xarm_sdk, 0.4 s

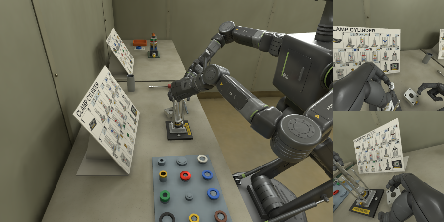R 512 -186 83, 0 85 -53, 100 0 0, 60, tips 15 9 124, 24 84 125, 6 84 125, -10 40 66, -22 39 59. L 549 -26 197, -1 -67 -74, -100 -1 1, 4, tips 15 -33 124, 16 -58 125, 6 -45 63, -10 -42 56, -22 -42 51. Base. Camera 678 780 614, -8 -85 -53, -100 8 2
right.set_servo_cartesian([511.6, -186.4, 82.7, 179.9, -57.9, 90.1])
right.set_gripper_position(528)
right.move_thumb(15.0, 9.3, 124.4)
right.move_index(23.8, 84.1, 125.4)
right.move_middle(6.4, 83.8, 125.1)
right.move_ring(-9.6, 40.3, 65.8)
right.move_little(-21.6, 38.7, 59.4)
left.set_servo_cartesian([549.1, -26.5, 196.5, 178.9, -41.9, -88.9])
left.set_gripper_position(33)
left.move_thumb(15.4, -32.7, 124.1)
left.move_index(16.0, -57.6, 125.4)
left.move_middle(6.5, -45.3, 62.6)
left.move_ring(-10.0, -42.3, 56.0)
left.move_little(-21.9, -41.8, 50.9)
base.move(0.0, 0.0, 0.0)

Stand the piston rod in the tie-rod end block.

right.set_servo_cartesian([511.6, -186.3, 82.8, 179.9, -57.9, 90.0])
right.move_thumb(15.1, 8.5, 124.4)
right.move_index(23.8, 83.3, 125.4)
right.move_middle(6.5, 83.1, 125.1)
right.move_ring(-9.7, 41.1, 65.3)
right.move_little(-21.4, 38.7, 59.5)
left.set_servo_cartesian([548.3, -26.7, 192.2, 178.8, -42.0, -88.9])
left.set_gripper_position(0)
left.move_thumb(18.4, -52.8, 117.0)
left.move_index(19.5, -37.6, 117.0)
left.move_middle(6.4, -45.4, 62.6)
left.move_ring(-10.5, -41.9, 56.6)
left.move_little(-21.3, -41.4, 51.2)
